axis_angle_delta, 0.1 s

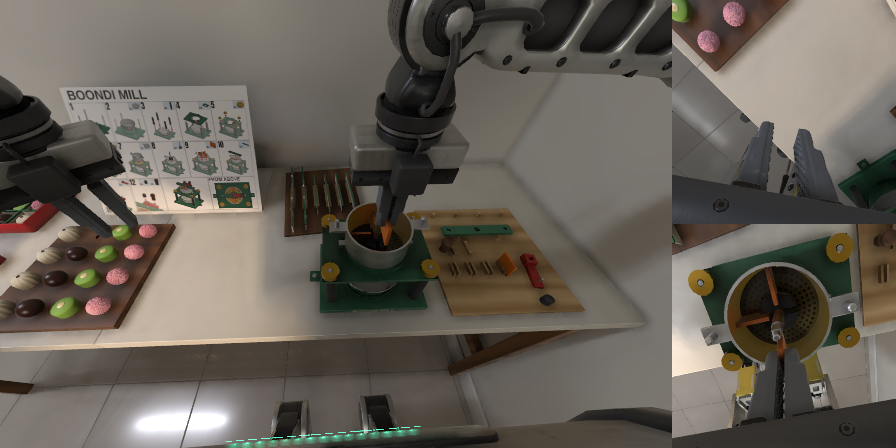R 329 -89 1065, 0 0 -100, -2 -100 0, 4. L 341 290 1061, 1 0 -100, 57 -82 0, 20. Base. Camera 118 -5 1295, 66 -4 -75, -6 -100 0

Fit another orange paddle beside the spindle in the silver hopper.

right position: 0.0 0.0 -0.3; gripper: 0.0
left position: 0.0 0.0 0.0
base: 0.0 0.0 0.0
